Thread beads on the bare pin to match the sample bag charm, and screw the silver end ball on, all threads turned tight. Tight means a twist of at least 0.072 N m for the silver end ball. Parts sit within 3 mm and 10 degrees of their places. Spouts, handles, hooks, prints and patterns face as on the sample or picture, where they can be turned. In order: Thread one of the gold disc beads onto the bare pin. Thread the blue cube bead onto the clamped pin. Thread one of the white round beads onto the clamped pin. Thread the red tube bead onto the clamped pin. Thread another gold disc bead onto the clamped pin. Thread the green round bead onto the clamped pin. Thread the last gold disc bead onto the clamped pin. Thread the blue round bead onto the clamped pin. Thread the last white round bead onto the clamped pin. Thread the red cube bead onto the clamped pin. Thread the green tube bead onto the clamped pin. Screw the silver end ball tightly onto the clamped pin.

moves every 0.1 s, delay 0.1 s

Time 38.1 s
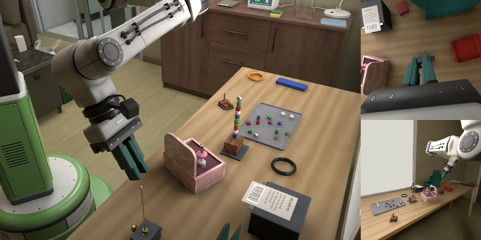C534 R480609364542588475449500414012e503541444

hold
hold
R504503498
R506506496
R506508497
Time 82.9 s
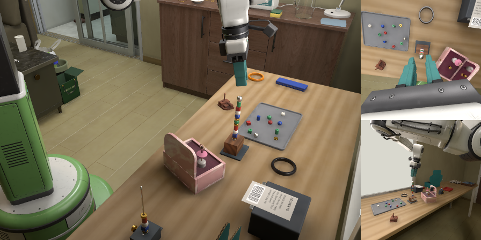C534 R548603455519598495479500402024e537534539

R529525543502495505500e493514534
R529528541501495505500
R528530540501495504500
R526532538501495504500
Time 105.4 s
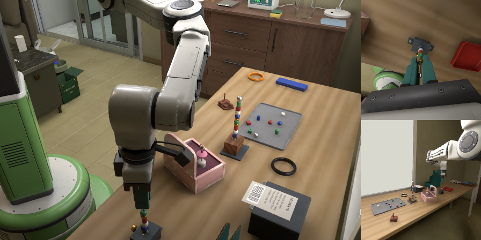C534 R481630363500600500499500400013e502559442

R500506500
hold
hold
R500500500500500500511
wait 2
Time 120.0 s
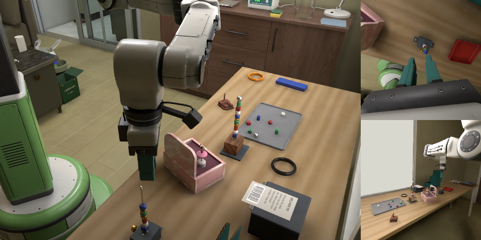C534 R490607372500600500499500400024e513546452

R540499538e533493538
R540501538
R540501538
R540503539
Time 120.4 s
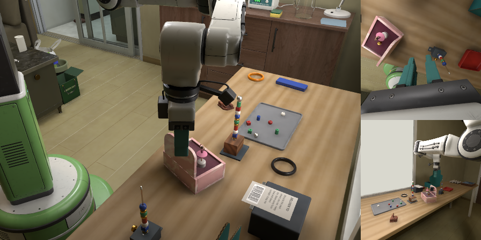C534 R505607386500600500499500400024e527544469

R540503539e522500540
R540504539e519498540
R540504538e517500542
R540505538e515502542
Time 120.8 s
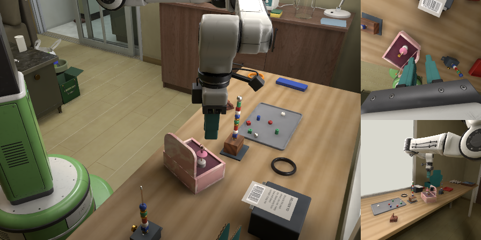C534 R522609403500600500499500400024e535544486

R539506538e512502540
R539508539e510504540
R538510539e508506539
R538510539e506504537
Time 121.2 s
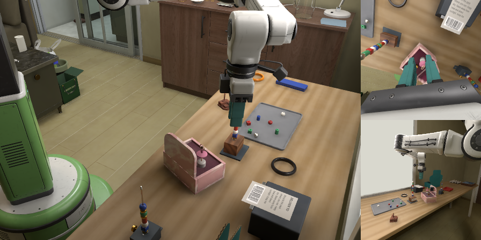C534 R540612421500600500499500400024e540546503

R537512539e504504537
R537513539
R535514540
R534515541
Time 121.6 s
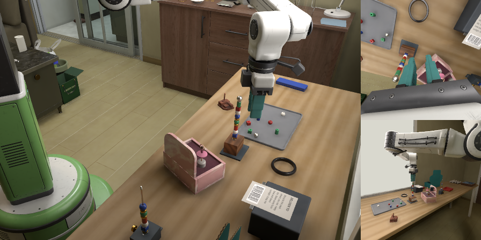C534 R556618437500600500499500400024e541549518

R533516542e499507531
R532517542
R531517542
R530519542
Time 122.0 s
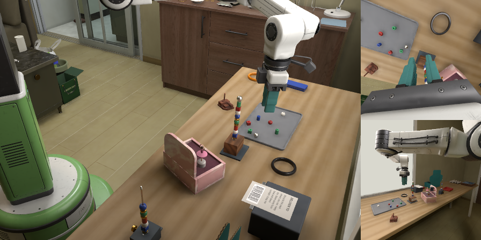C534 R568624453500600500499500400024e540553531

R530519543e495510526
R529519543e495508523
R528519543e494510522
R527520543e493512521
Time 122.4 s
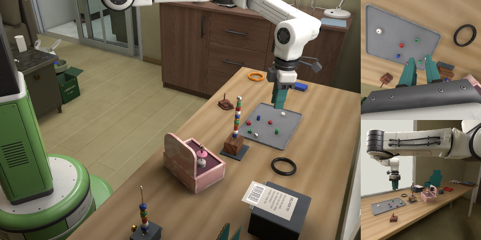C534 R580632471500600500499500400024e538558541

R527521544e493513519
R526522544e495514514
R523523539e495514510
R518526532
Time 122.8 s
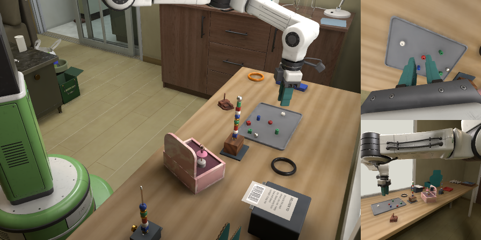C534 R592643491499600500499500400024e536564547

R512524521
R506518511
R502511504
hold
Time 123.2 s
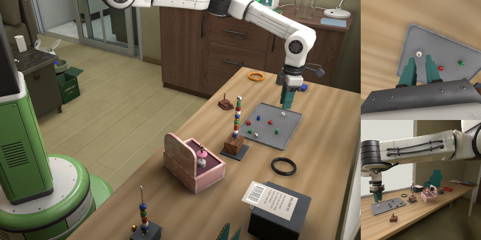C534 R596650497499600500499500400024e535569548

hold
hold
R501504500
R501509501
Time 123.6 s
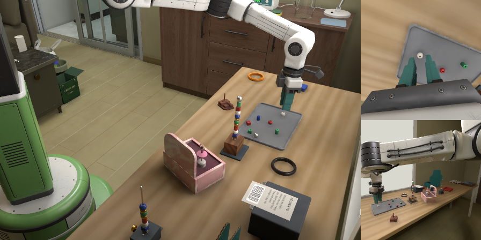C534 R596652497500600500499500400024e535570547

R500515501
R500518501
R500517501
R500512500
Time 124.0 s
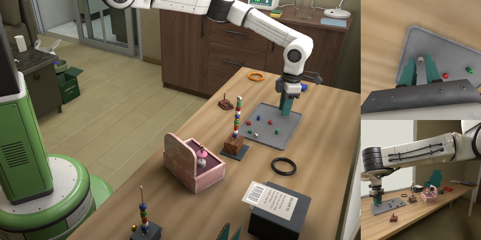C534 R596659498500600500499500400024e534574546

R500505500
R500501500
hold
R500500500500500500487
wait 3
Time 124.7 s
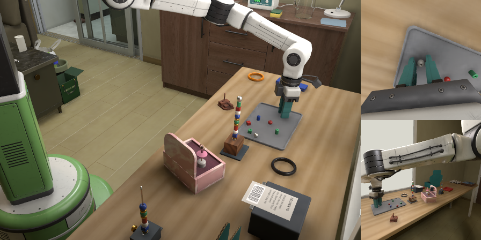C534 R596660498500600500499500400024e534575545

hold
hold
hold
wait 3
R500493500
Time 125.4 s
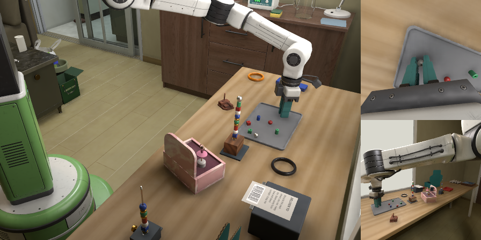C534 R596660498500600500499500400014e534575545

R499486500e502489504
R498475497e502482506
R496466492e502479506
R489463480e503478502
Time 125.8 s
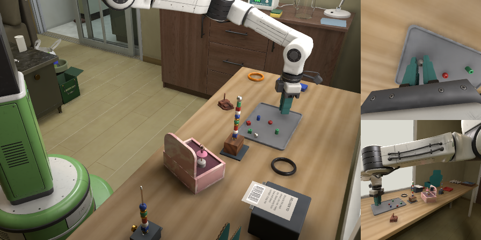C534 R596653497500600500499500400014e535569548

R481466468e504479497
R476470459e505481491
R474474457e506484486
R474476456e506486483
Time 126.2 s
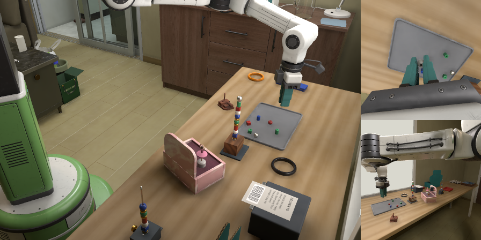C534 R588639483500600500499500400014e537560544

R473477456e506488481
R472477457e505487481
R471478457e505487478
R470478457e505486476
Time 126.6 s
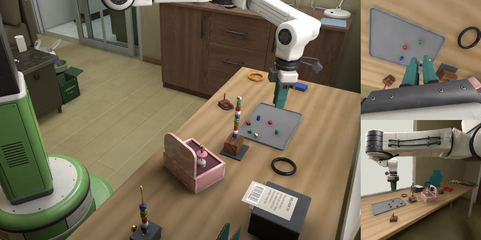C534 R576629465500600500499500400014e539555536

R469480457e504487474
R469479458
R468480459
R467481459
